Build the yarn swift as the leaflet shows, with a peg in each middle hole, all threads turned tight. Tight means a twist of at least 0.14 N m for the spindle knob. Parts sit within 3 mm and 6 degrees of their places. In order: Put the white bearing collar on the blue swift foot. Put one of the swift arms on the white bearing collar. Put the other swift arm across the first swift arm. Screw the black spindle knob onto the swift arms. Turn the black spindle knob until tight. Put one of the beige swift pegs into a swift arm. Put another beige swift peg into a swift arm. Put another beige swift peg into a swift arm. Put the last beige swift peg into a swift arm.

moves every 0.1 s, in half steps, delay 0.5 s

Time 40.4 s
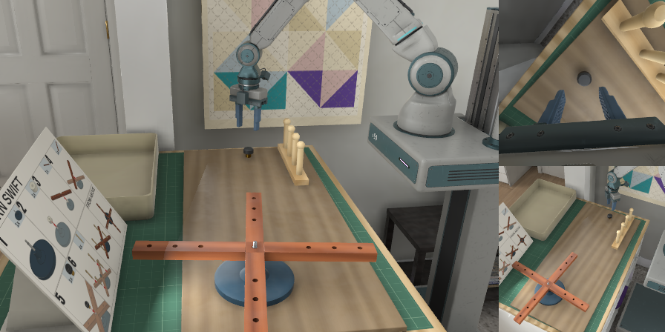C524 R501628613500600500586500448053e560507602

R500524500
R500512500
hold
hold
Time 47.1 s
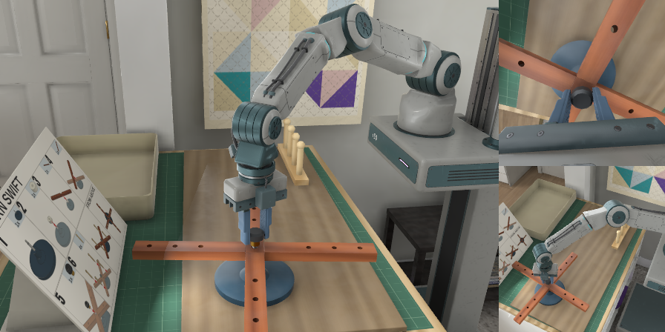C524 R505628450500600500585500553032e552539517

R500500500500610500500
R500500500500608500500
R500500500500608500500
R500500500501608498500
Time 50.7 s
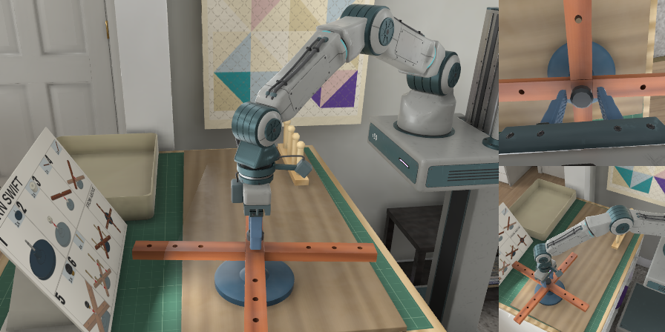C524 R505628450500600500516500401047e561537508

R500500500500390500500
R502500501500388500500
R499500502500388500500
R500500500499388502500
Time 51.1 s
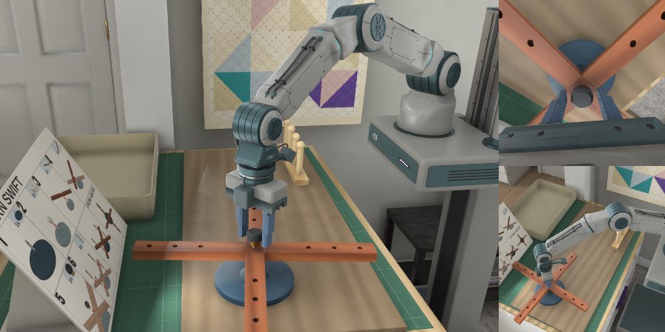C524 R505628450499600500584500446047e558537512

R500500500499388502500
R502500501500388500500
R499500502500390500500
R499500502499390502500
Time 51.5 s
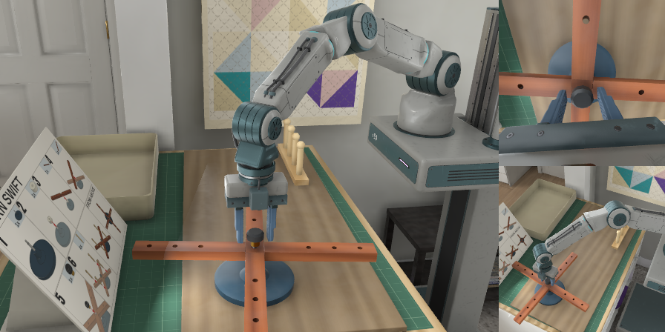C524 R505628450500600500597500526047e554538515

R500500500499388502500
R502500501500388500500
R500500500500388500500
R499500502499396502500
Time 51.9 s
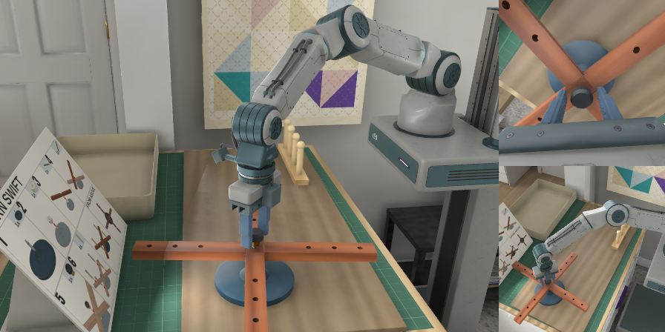C524 R505628450500600500545500589047e551540518

R500500500499436502500
R500500500500478500500
hold
hold
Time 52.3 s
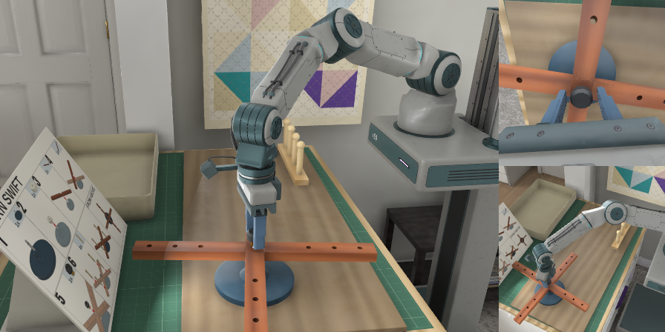C524 R505628450500600501464499593047e548542521

R502498501500544500460e500498500
R500498500500586500460
R499500502500602500460
R499500502500604500500
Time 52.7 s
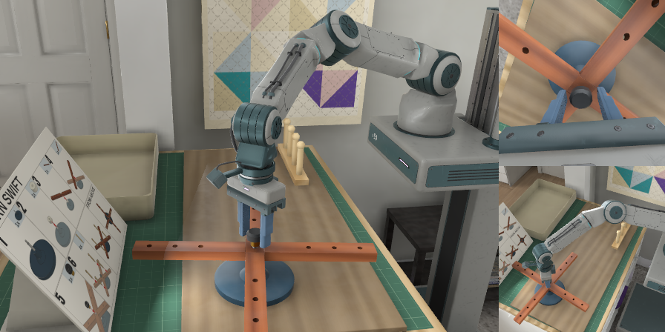C524 R505628450500600500431499572047e547544522

R499500502501606498500
R499500502501606498500
R499500502500604500500
R499500502500604500500
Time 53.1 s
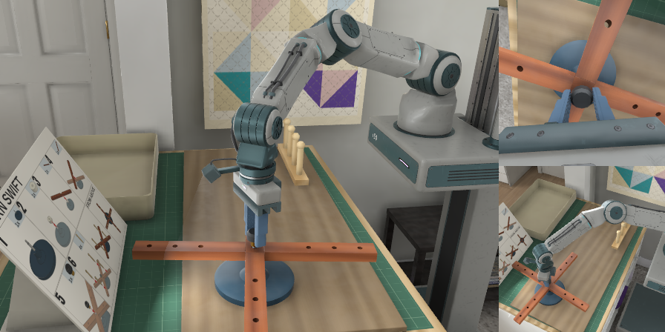C524 R505628449500600500457500590033e547543522

R499500502501604498500
R499500502501604498500
R499500502500604500500
R499500502501604498500
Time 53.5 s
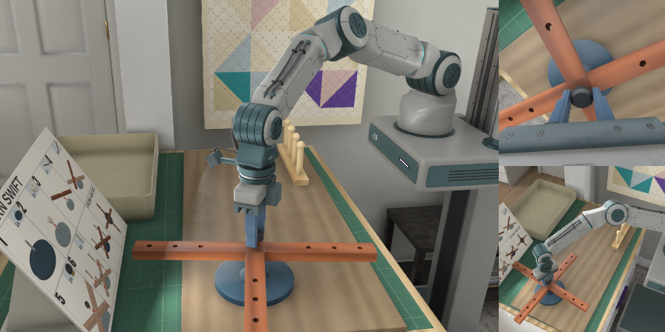C524 R505628449500600500542500591033e550541519

R499500502501604498500
R499500502501604498500
R499500502501604498500
R499500502501604498500
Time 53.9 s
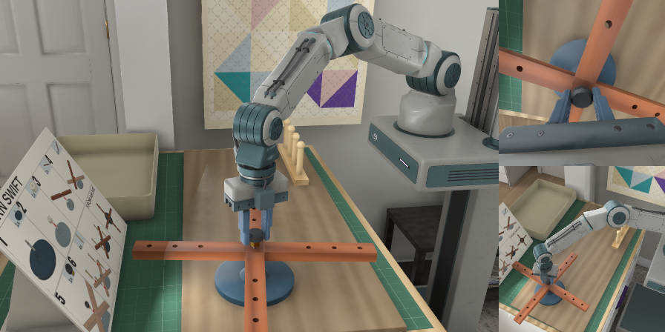C524 R505628449499600500594501535033e553539516

R499500502498604499500
R499500502498604499500
R500500500498604499500
R500500500498604499500
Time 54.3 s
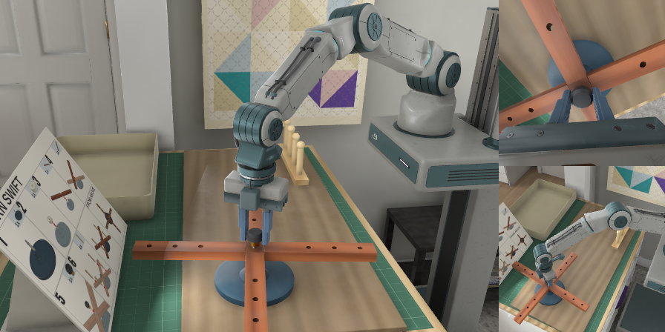C524 R505628450499600500591501459033e556537513

R500500500498604499500
R500500500498604499500
R500500500498604499500
R500500500498604499500
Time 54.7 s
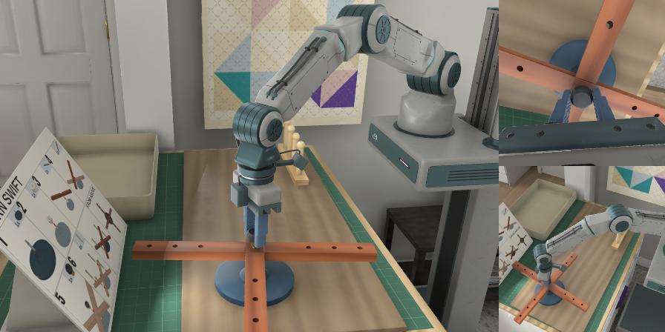C524 R505628450499600501536501407033e560537510

R500500500498604499500
R500500500500604500500
R498500499500604500500
R498500499500604500500
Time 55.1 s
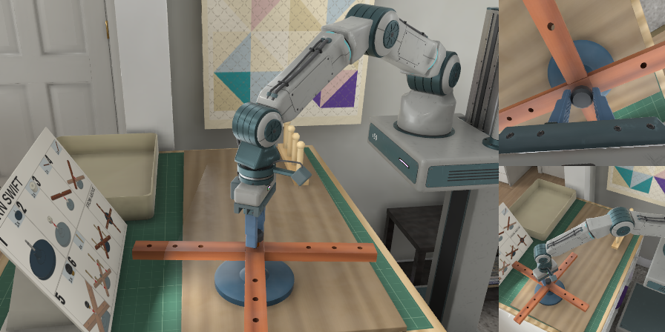C524 R505628450500600501460501408033e563537507

R498500499500604500500
R498500499500596500500
R498500499500560500500
R498500499499522502500
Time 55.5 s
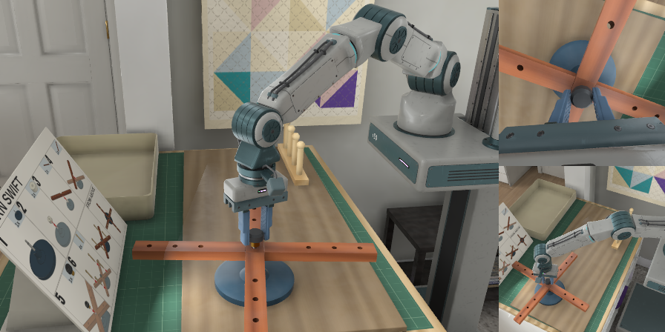C524 R505628450500600501407500463033e566538503

hold
hold
R498500499500456500514
R498500499500412500500
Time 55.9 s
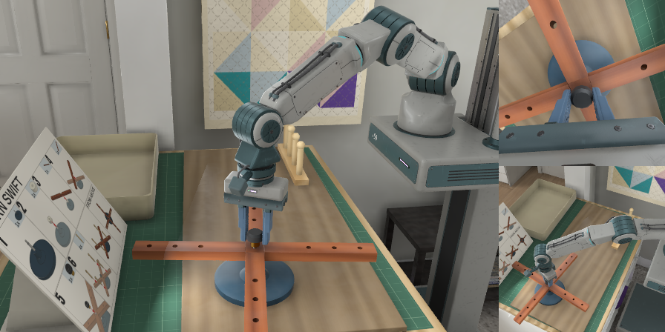C524 R505628450500600501406499533033e569539500

R498500499499394502500
R500500500499394502500
R502500501500396500500
R499500502500396500500
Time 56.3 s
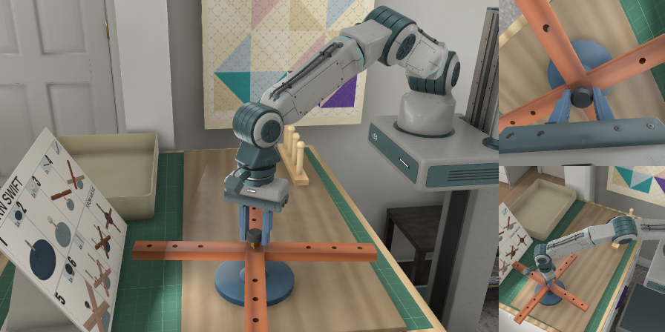C524 R505628450500600501406499534033e570539500

R500498500500396500500
R502498501500396500500
R500500500500396500500
R499500502500396500500
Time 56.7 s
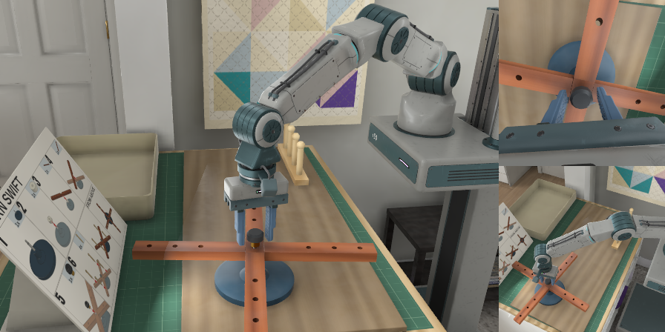C524 R505628450499600500409499459047e567537503

R500500500500396500500
R500498500499396502500
R500500500499396502500
R502500501502396501500
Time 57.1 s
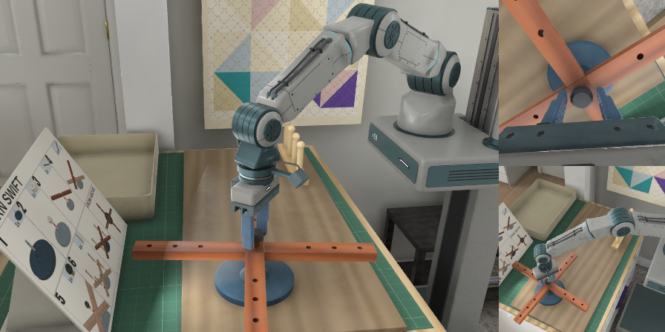C524 R505628450500600500464500407047e564537506

R501500503502396501500
R500500500500396500500
R499500502500396500500
R500500500500396500500
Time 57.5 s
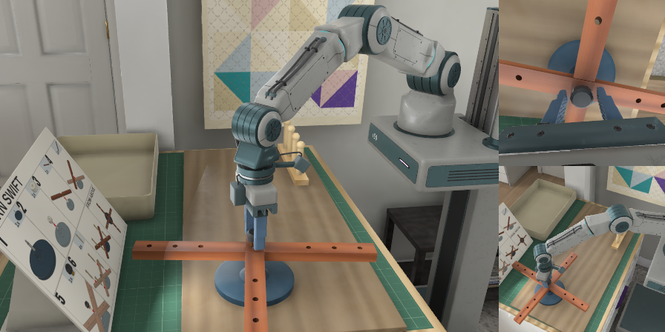C524 R505628450500600500540500408047e560537509

R500500500500396500500
R502500501500396500500
R501500503499396502500
R500500500499396502500
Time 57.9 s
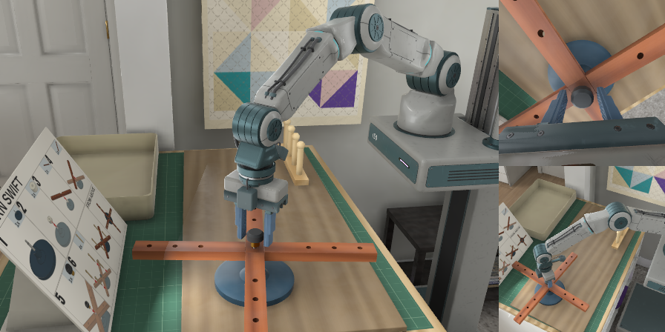C524 R505628450500600500593500463047e557537513

R500498500500396500500
R500500500500396500500
R499500502500398500500
R502500501500396500500e485512519
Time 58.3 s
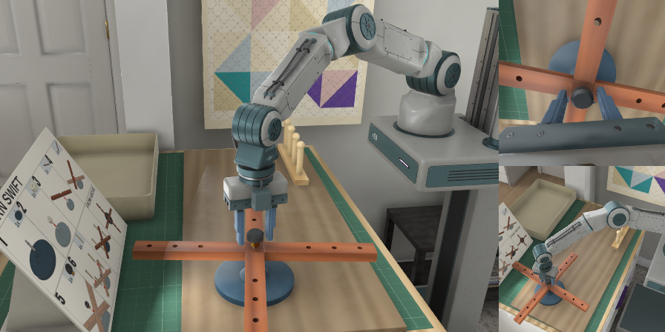C524 R505628450500600501592500540047e554539515

R500500500499396502500
R499500502499396502500
R499500502500396500500
R500500500500404500500
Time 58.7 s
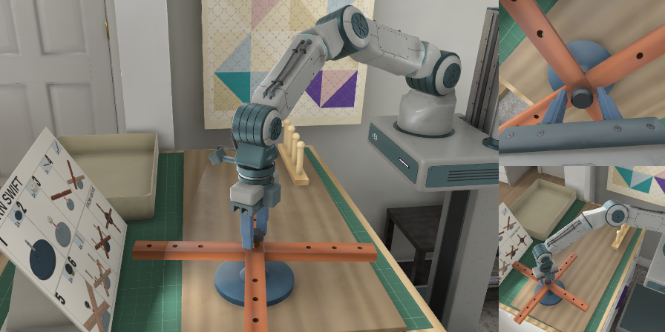C524 R505628450500600500537500593047e551540518

R500500500500440500500
R502500501500478500500
hold
hold
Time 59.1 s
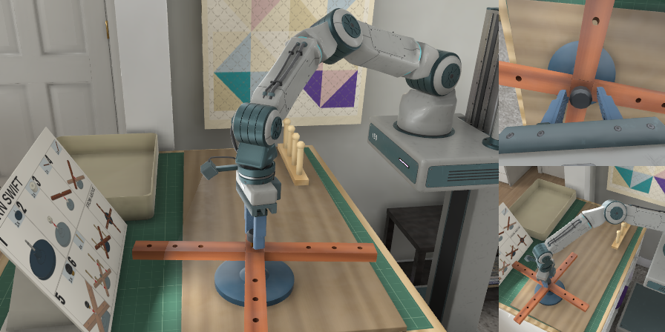C524 R505628450499600500461499592047e548543522

R500498500500544500460
R500498500500588500460
R499500502500604500466
R499500502500604500500
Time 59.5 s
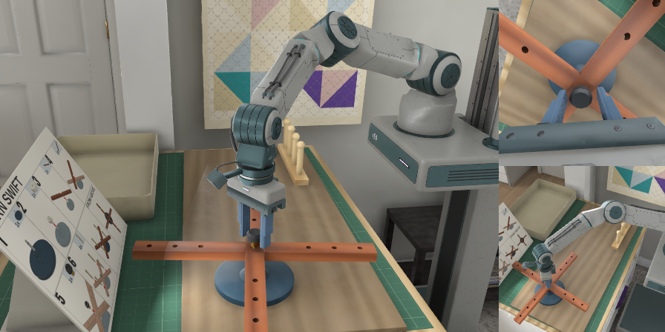C524 R505628450500600501431499572047e546544523

R499500502500604500500
R499498502500604500500
R499498502501604498500
R499498502501604498500
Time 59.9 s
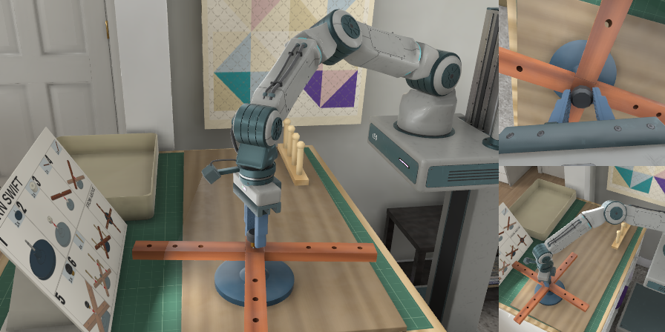C524 R505628449500600500466500594033e547543522

R499498502501604498500
R499500502501604498500
R499500502501604498500
R499500502501604498500
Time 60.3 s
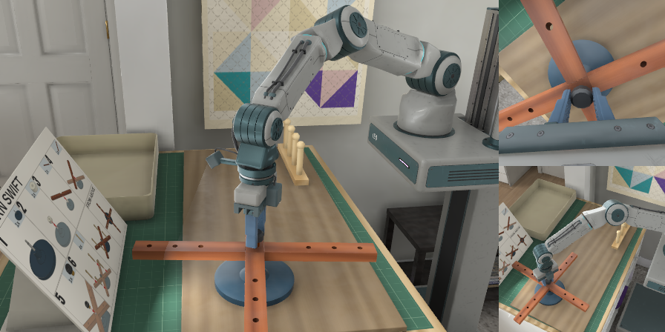C524 R505629449499600500541500591033e550540519

R499500502501604498500
R499498502501604498500e508498491
R499498502499604497500
R499500502499604497500
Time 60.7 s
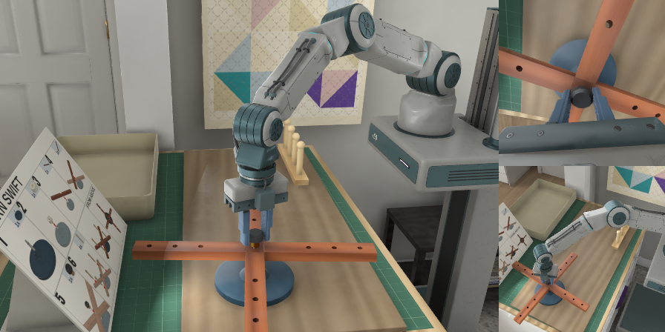C524 R505629449499600500593501536033e553539516

R499500502499606497500
R500500500499606497500
R500500500498604499500
R500500500498604499500
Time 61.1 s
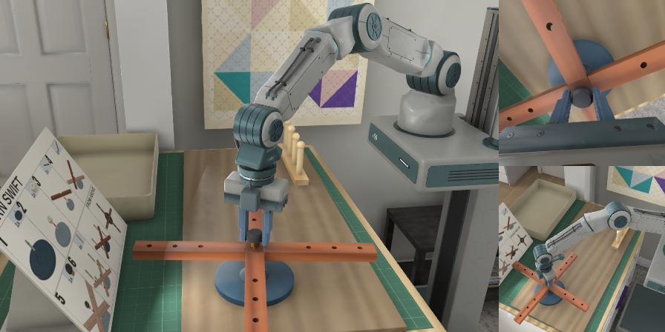C524 R505629449499600500595501469033e556537513

R500500500498604499500
R500500500498604499500
R500500500498604499500
R500500500500604500500
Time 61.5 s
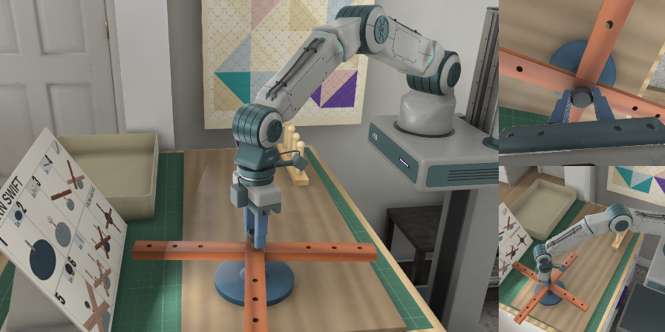C524 R505629450499600501536501407033e559537510

R500500500500604500500
R500500500499604502500
R500500500500604500500
R498500499498604499500
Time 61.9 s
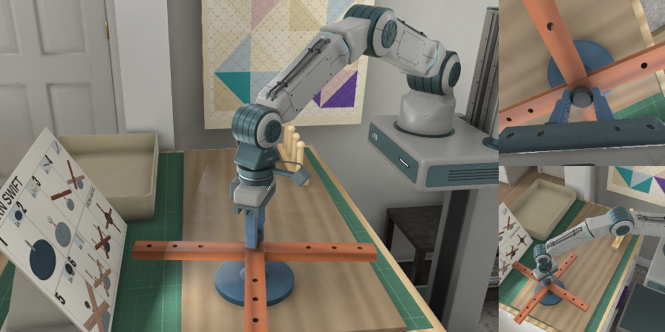C524 R505629450500600501460501408033e562537507

R498500499500604500500
R498500499500596500500
R498500499500560500500
R498500499500522500500
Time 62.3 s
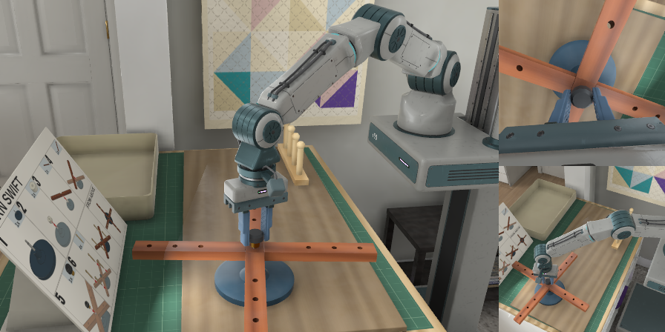C524 R505629450500600501407500463033e566537504

hold
hold
R500500500500500500500
hold
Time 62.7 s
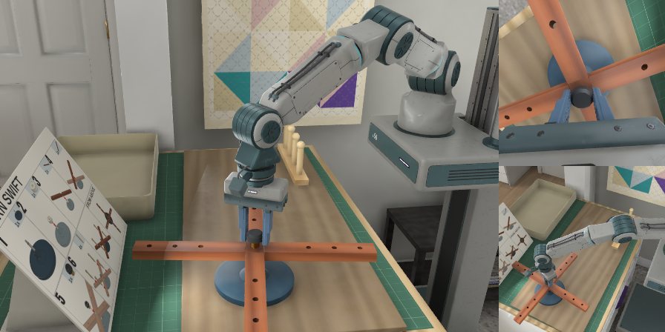C524 R505629450500600501406500534033e569538501

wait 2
R498500499500454500514
R498500499500412500500
R500500500500396500500
R500498500500396500500
R500498500500396500500
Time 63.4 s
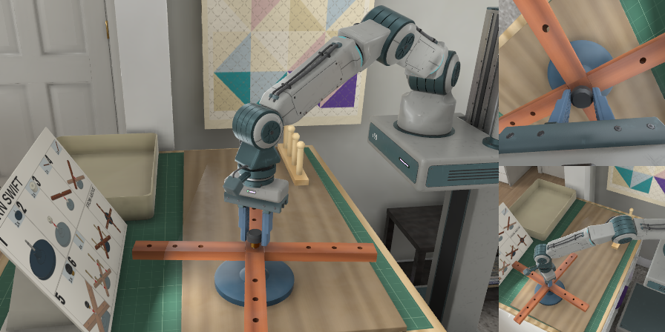C524 R505629450500600501408499538033e569539500

R499500502500396500500
R501500503500396500500
R502500501500396500500
R500500500499396502500
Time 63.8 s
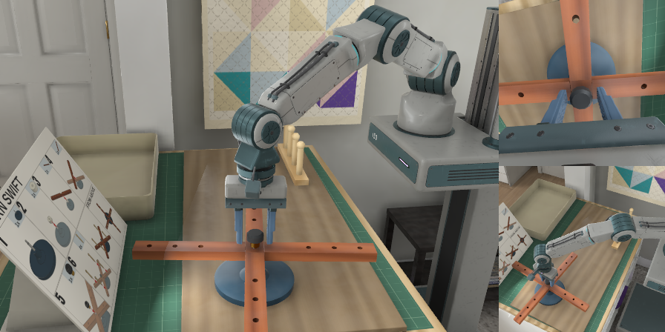C524 R505629450500600501401500488047e567538502

R500500500500396500500
R499498502500396500500
R500500500500396500500
R500500500500396500500
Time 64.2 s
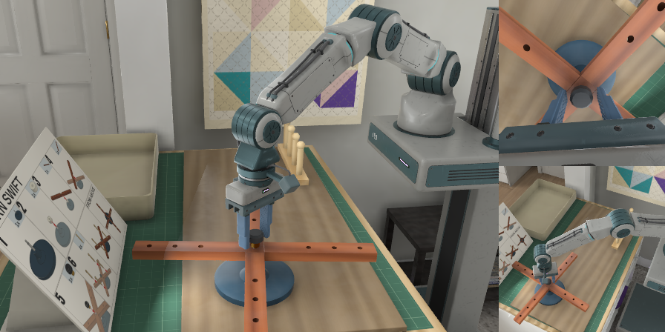C524 R505629450500600501438500421047e564537505

R502500501500396500500
R499498502500396500500
R500498500500396500500
R500500500499396502500
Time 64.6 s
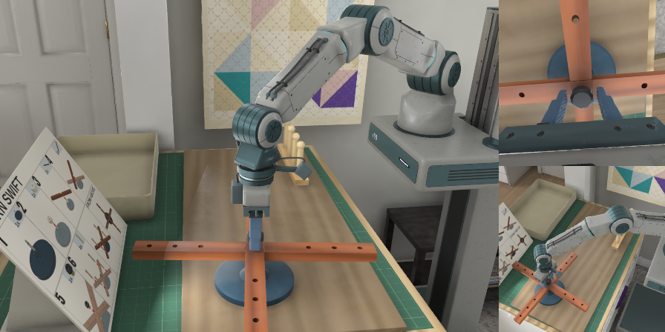C524 R505629450500600500512500401047e561537509

R500502500499396502500
R502500501500396500500
R501500503502396501500
R499500502500396500500
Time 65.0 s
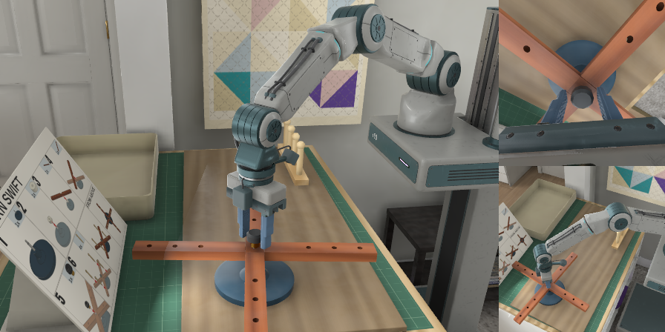C524 R505629450500600500578500438047e557537512

R500500500500396500500
R500500500499396502500
R500500500499396502500
R499500502500396500500
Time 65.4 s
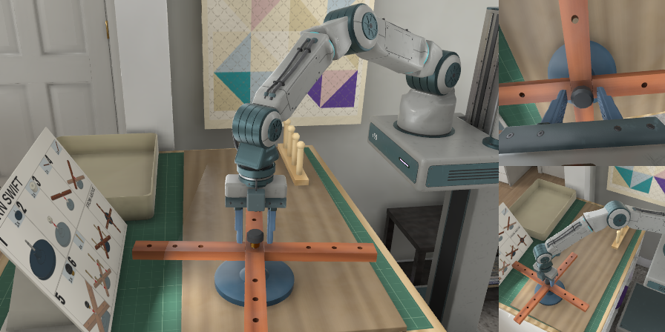C524 R505629450500600500599500511047e554538515

R500500500500396500500
R500498500500396500500
R502498501499396502500
R499500502499396502500
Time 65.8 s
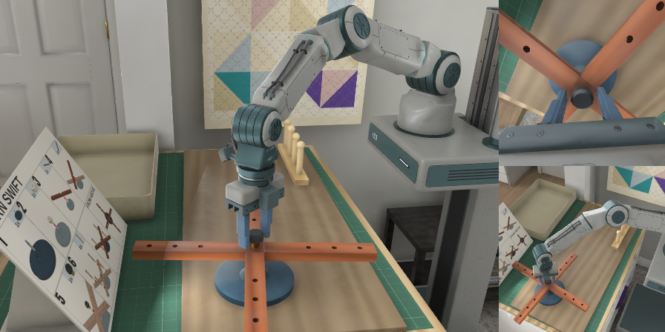C524 R505629450499600500563500578047e551540518

R500500500500404500500
R500500500500440500500
R500500500500478500500
hold
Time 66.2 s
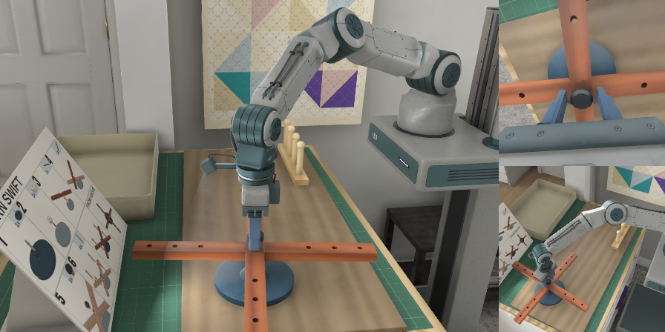C524 R505629450500600501490499599047e548542520

hold
R500500500500544500460
R500500500500588500460
R500500500500604500464
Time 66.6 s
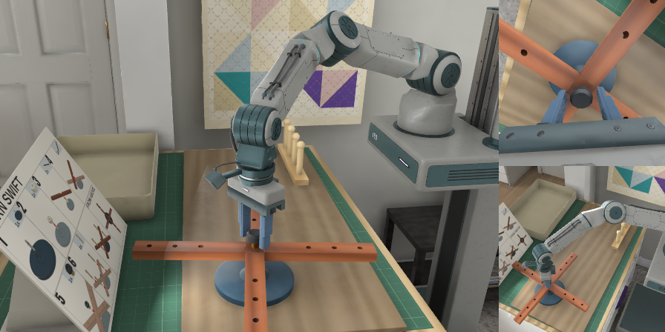C524 R505629450500600500432499573047e547544522

R499498502500604500500e507492493
R499498502500604500500
R499498502500604500500
R499498502501604498500
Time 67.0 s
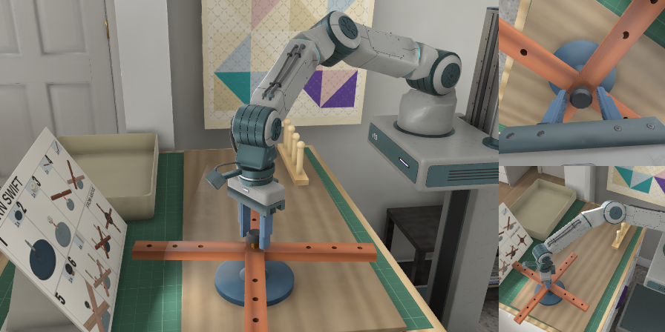C524 R505629450500600500440499580036e547544522

R499498502501600498500
R499498502500576500500
R499498502500550500500
R499498502500538500500
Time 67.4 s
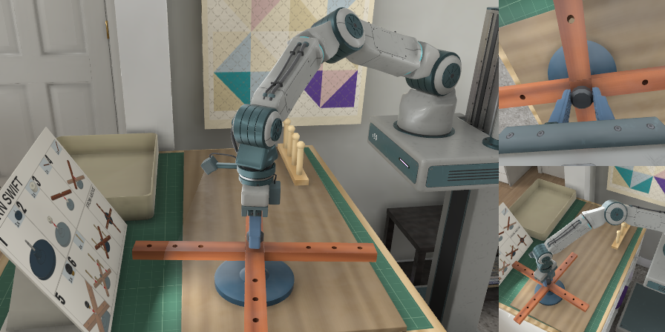C524 R505629449499600500513500599032e549542520

R499498502500534500500
R499498502500534500500
R499498502500538500500
R499498502501562498500
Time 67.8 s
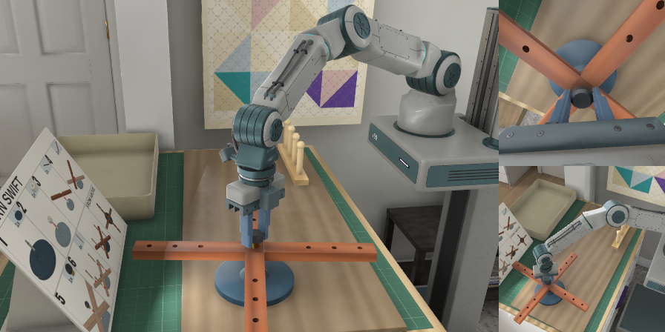C524 R505629450499600500574500568032e552540518

R499498502501590498500
R499498502501602498500
R499498502499604497500
R499498502498604499500
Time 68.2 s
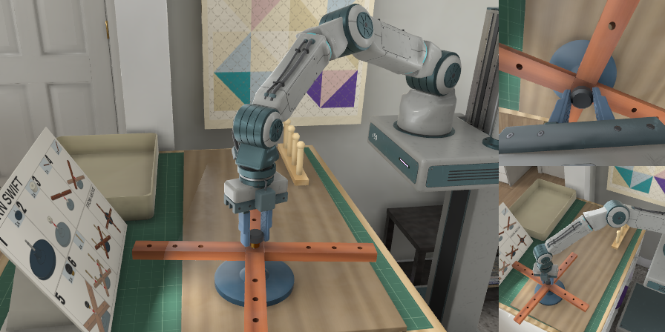C524 R505629450499600500589501545032e553539517

R500498500500604500500
R500500500499604497500
R500500500498604499500
R499500502498604499500
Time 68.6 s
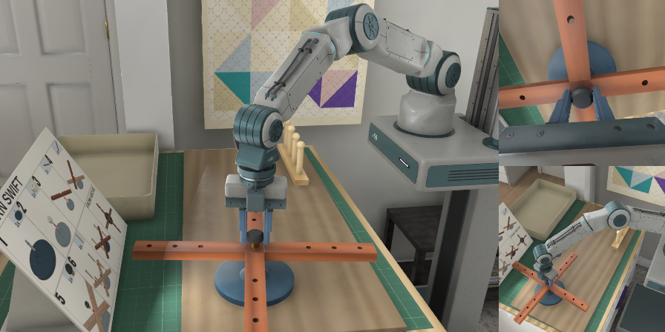C524 R505629450499600500599501487032e555538514

R499500502498604499500
R499500502498604499500
R500500500498604499500
R500500500498604499500
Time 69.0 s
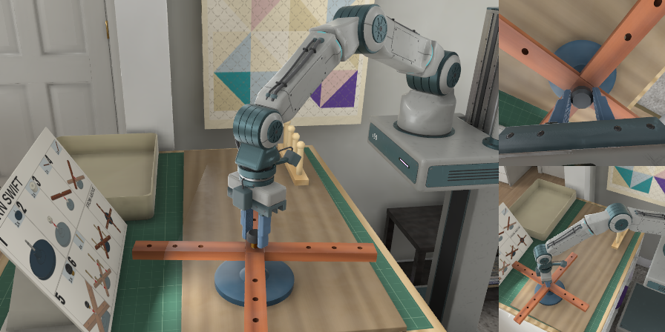C524 R505629450499600501561501421032e559537511

R500500500498604499500
R500500500500604500500
R498500499500604500500
R498500499500604500500
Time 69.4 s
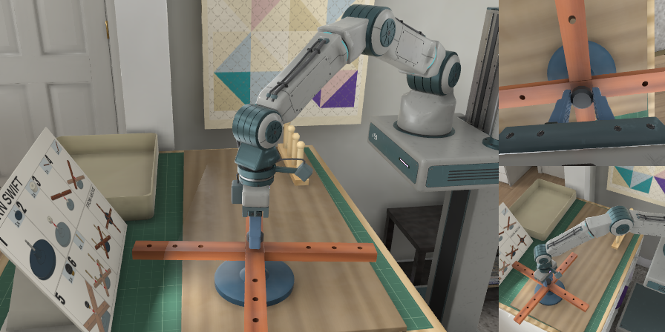C524 R505629450499600501488501401032e562537507

R500500500500604500500
R500500500500604500500
R500500500500598500500
R500500500500562500500
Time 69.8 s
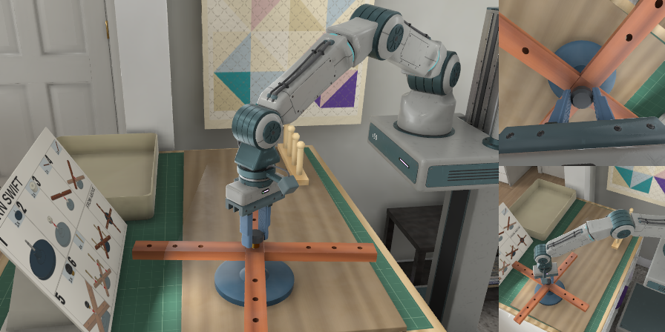C524 R505629450500600501422500438032e565537504

hold
hold
hold
R500500500500454500515
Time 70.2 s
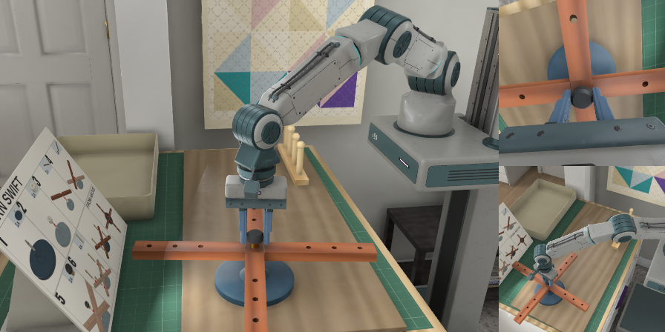C524 R505629450500600501401500511032e569539501

R500500500500408500500
R500500500500392500500
R499498502500392500500
R499500502500390500500
